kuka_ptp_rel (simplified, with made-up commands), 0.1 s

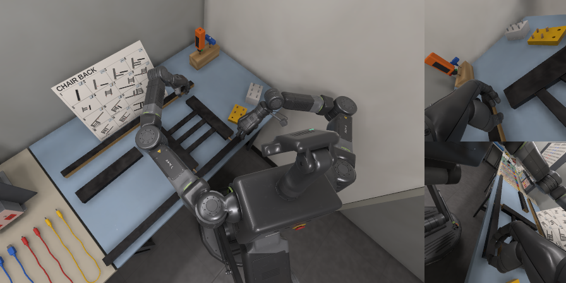R joints 89 41 -80 117 107 -65 -36, 361 -43 77, 0 1 -100, -30 96 1, 20, tips 15 30 125, 24 64 126, 6 64 125, -10 40 66, -21 39 59. L joints 91 30 -76 48 105 -67 -48, 678 199 62, 0 0 -100, -49 87 -1, 19, tips 15 -30 124, 23 -64 125, 6 -64 125, -10 -40 66, -22 -39 60. Torso joints 201. Base. Camera -9 282 930, 39 -17 -90, -26 -96 7

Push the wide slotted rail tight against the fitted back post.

R: PTP_REL {A1 -0.64, A2 -1.13, A3 -0.10, A4 -0.06, A5 0.47, A6 -0.87, A7 -2.41}
L: GRIP(19.8)
